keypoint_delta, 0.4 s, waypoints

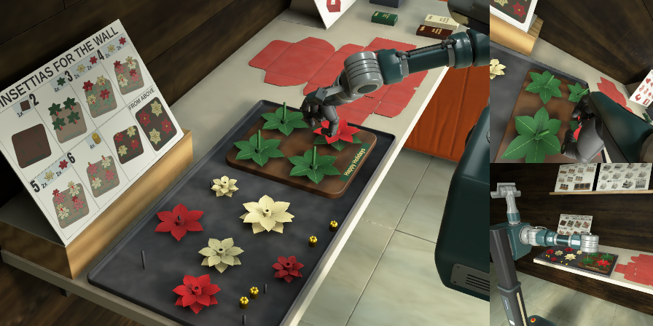R 167 852 1271, 0 100 1, -60 0 80, 14, tips 17 27 107, 17 68 108, 6 43 74, -10 40 66, -21 39 59. Base. Camera 955, 0 60 80, 100 1 0

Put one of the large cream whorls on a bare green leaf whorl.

R417512371503500510497500492t500500500i500499500m500500500r500500499l500500500 B500500500
